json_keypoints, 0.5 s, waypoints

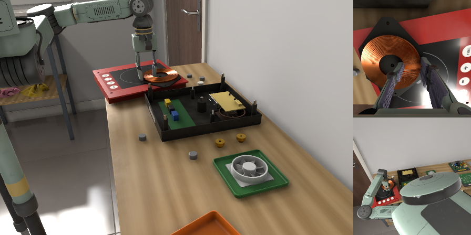R 660 8 55, 0 0 -100, -86 50 0, 40. Base. Camera 15 -794 441, 61 62 -50, 70 -72 -3
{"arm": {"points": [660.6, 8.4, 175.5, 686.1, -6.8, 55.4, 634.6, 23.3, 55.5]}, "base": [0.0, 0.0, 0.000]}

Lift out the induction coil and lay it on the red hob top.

{"arm": {"points": [660.6, 8.4, 175.6, 692.7, -10.5, 55.5, 628.0, 27.3, 55.7]}, "base": [-0.1, 0.2, 0.000]}
